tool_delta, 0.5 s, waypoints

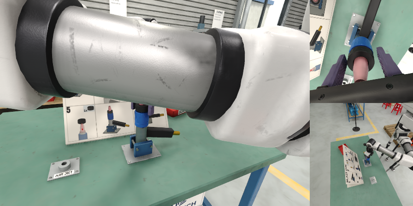R -28 202 454, 0 100 1, 83 0 -55, 58. Base. Camera 373, 2 37 93, 100 -6 0

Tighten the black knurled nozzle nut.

R500499496500500371500
